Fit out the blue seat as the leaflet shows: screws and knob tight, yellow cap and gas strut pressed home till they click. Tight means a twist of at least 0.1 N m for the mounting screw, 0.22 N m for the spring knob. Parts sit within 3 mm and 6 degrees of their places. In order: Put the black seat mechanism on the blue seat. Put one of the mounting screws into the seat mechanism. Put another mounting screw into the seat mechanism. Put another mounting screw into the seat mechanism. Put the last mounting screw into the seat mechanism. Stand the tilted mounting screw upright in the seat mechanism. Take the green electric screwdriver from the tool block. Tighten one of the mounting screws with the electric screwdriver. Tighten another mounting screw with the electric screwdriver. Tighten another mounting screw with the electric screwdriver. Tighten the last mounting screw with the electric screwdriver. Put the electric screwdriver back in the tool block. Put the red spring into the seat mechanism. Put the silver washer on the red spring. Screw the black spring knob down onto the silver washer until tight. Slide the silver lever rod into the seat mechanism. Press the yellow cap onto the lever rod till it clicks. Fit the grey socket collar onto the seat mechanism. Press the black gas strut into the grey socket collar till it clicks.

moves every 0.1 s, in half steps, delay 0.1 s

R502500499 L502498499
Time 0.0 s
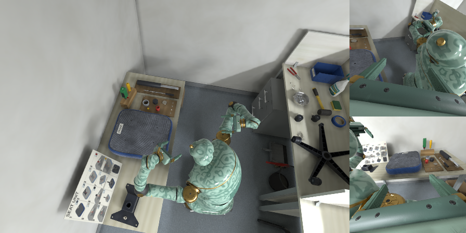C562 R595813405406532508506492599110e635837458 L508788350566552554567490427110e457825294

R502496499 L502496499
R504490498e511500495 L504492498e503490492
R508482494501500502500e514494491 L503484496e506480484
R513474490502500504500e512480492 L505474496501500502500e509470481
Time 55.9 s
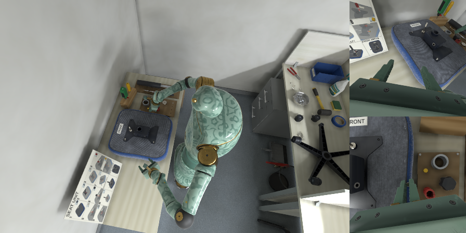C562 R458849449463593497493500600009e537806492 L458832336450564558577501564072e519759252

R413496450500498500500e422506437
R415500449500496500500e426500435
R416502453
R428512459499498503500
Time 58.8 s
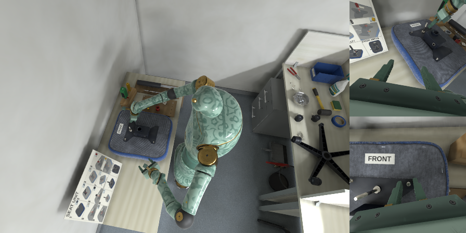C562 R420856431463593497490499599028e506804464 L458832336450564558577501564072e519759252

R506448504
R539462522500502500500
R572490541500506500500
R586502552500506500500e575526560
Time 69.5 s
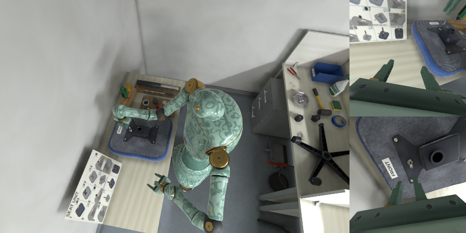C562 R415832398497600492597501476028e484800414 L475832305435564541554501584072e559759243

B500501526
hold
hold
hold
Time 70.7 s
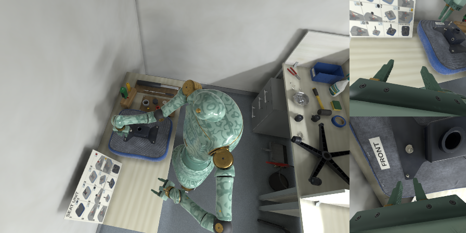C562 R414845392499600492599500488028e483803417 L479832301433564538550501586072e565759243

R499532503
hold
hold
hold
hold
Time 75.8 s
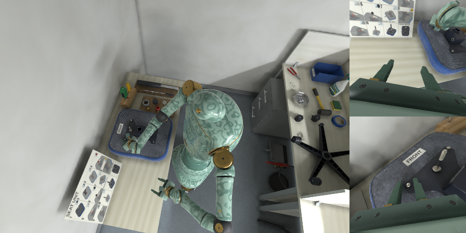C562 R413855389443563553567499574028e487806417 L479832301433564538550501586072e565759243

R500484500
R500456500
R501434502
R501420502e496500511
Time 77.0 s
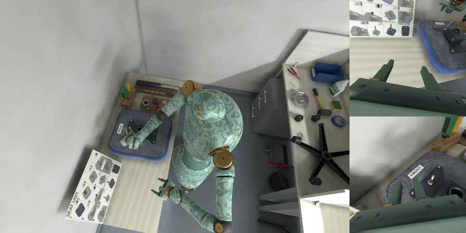C562 R413829389443563553567499574028e486806418 L479832301433564538550501586072e565759243

B500500483
B500500466
B499500451
B499500442
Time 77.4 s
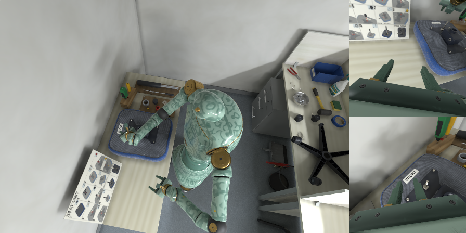C562 R414829403448563558574499567028e490806425 L472832309437564544558501581072e553759243

B500500437
B500500438
B499500445
B499500456
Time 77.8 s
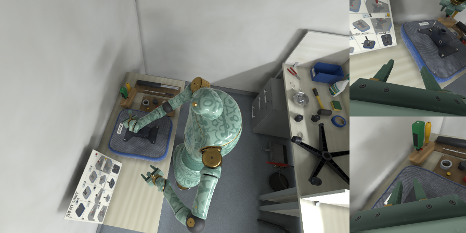C562 R421830430459563566585499553028e500806438 L460832328446564555572501569072e527759248

B500500472
hold
hold
hold
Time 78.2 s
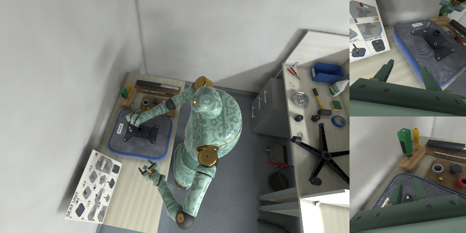C562 R424829438463563568588500548028e503806442 L458832334449564557575501566072e521759250

hold
hold
hold
R500496504495504504540
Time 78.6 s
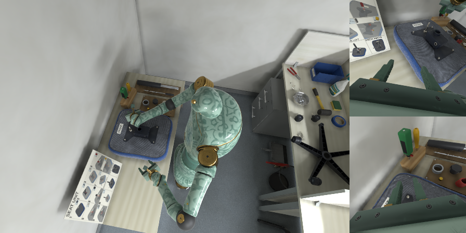C562 R424829437463563568588499548028e503806441 L458832333449564557575501566072e521759250

R495486527474522525540
R489474552453540546532
R488468563443552553500
R486466564440556550500
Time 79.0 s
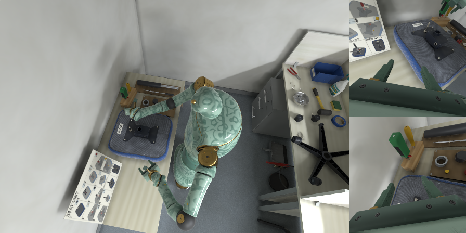C562 R422825447460571558592536519072e505808446 L458832333449564557575501566072e521759250

R487466561440558546500
R487464561438562542500
R487464561438564538500
R487464561441564534500
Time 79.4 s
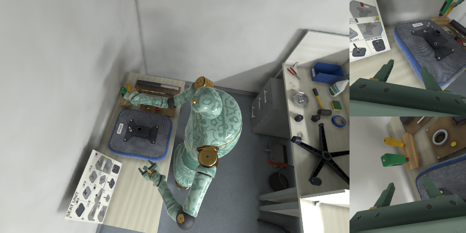C562 R418817461459582539570556456072e504807445 L458832333449564557575501566072e521759250

R487464561438566529500e472474491
R489464561439568524500
R489464561439570520500
R486468560439570515500
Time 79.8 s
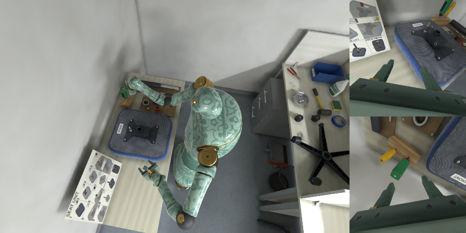C562 R416810472458588523530537412072e499802443 L458832333449564557575501566072e521759250

R484486551445562510500
R483510543456552505500
R480542527477530502500
R479562512
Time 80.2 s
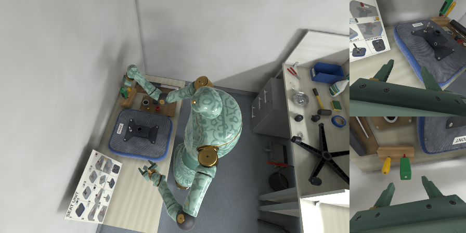C562 R411812483458591506486500401072e490792446 L458832333449564557575501566072e521759250

R487548506
hold
hold
R502500499
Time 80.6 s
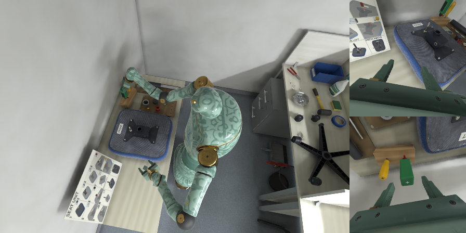C562 R409818484458591506486500401072e491794448 L458832333449564557575501566072e521759250

R498500501500500500500
R486500504500502500500
R479498508502504499500
R486498507
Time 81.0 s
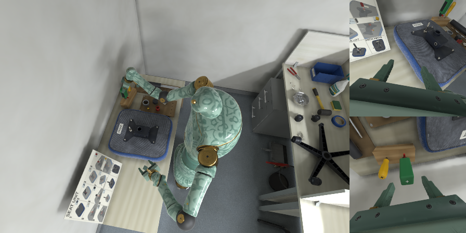C562 R407818485458591507485501401072e491793449 L458832333449564557575501566072e521759250

hold
R500498500
hold
R500504500500502500500
R492530502498506501500
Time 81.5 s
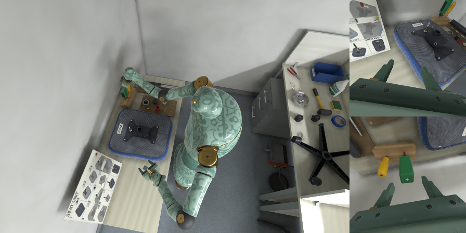C562 R406818485459591508484501401072e490791450 L458832333449564557575501566072e521759250

R485556505499508503500
R483562506501506502500
R484558503500504500500
R486552502
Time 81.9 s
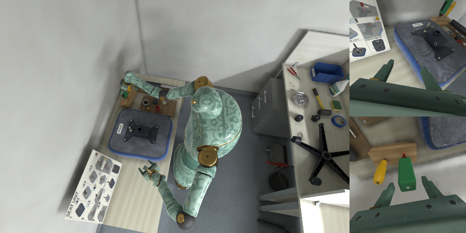C562 R402829486459591510479501402072e491792454 L458832333449564557575501566072e521759250

R486548502
R493528503
hold
R502500499
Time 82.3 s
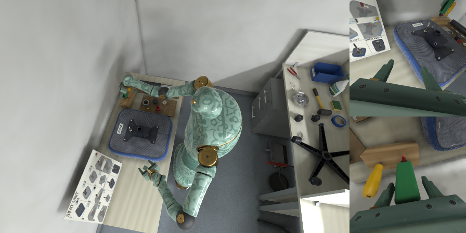C562 R400838487459591510479501402072e491791456 L458832333449564557575501566072e521759250

hold
R500500500500500500460
R500500500500500500460
R500498500500500500460
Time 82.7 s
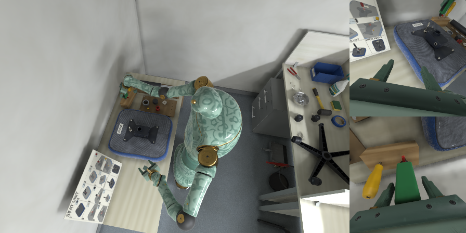C562 R400838486459591510479501402064e491791456 L458832333449564557575501566072e521759250

R502498499500500500490
R502498499498500501490
R501498497498500501490
hold
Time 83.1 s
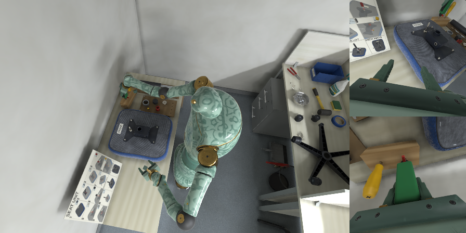C562 R400838487458590510479501402043e491791456 L458832333449564557575501566072e521759250

hold
hold
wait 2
R502458499
R502416499
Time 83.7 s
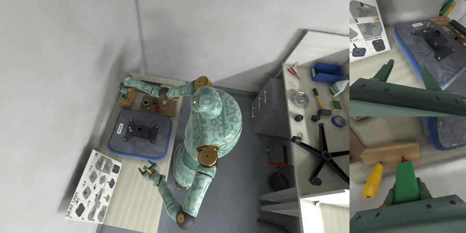C562 R400838487458590511479501402043e491791456 L458832333449564557575501566072e521759250

R500392500
R502400499
R502436499
R501476502
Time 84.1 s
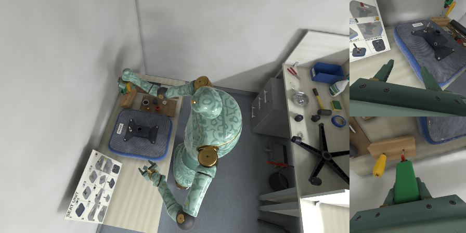C562 R400819486458590509479500402042e487787453 L458832333449564557575501566072e521759250

hold
hold
hold
hold
R502494499
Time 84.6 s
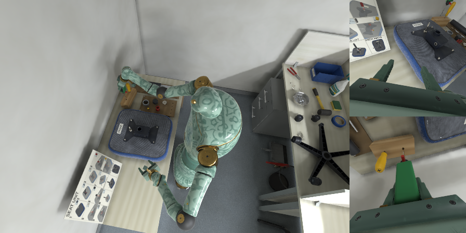C562 R400816486458590510478500402042e487786453 L458832333449564557575501566072e521759250

hold
R502494499
hold
hold
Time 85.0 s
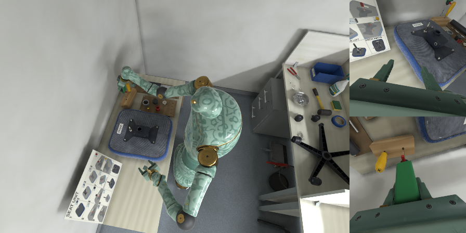C562 R400816486458590510478500402042e487786453 L458832333449564557575501566072e521759250

hold
hold
Re492490477
Re486480460
Re485476458
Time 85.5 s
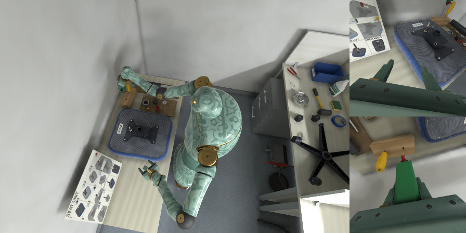C562 R400816487458590509479500402042e485784449 L458832333449564557575501566072e521759250

R501496497e484474461
Re485470463
Re485468467
R501496497e486466471
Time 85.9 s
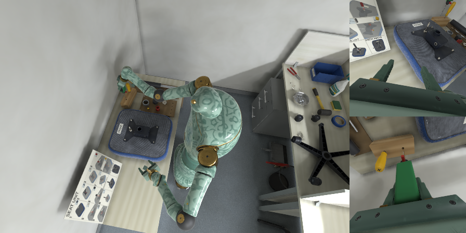C562 R400816487458590510478500402042e482777441 L458832333449564557575501566072e521759250

Re488464475
Re492472482
hold
R502498499
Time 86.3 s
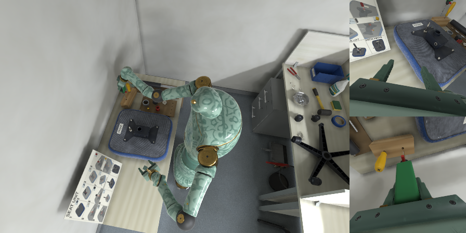C562 R400816486458590510478501402042e480772437 L458832333449564557575501566072e521759250

hold
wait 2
Re504514509
R503496501e510528517
Re511532524
